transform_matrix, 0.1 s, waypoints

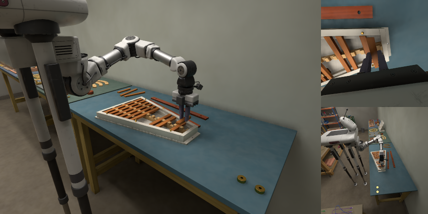R 570 -319 94, 1 0 -100, 0 -100 0, 18. Base. Camera -69 -745 468, 69 61 -39, 67 -75 -1
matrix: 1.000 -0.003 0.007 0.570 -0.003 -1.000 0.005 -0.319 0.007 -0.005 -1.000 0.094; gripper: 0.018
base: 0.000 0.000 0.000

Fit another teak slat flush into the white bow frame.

matrix: 1.000 0.000 0.006 0.565 0.000 -1.000 0.002 -0.329 0.006 -0.002 -1.000 0.074; gripper: 0.000
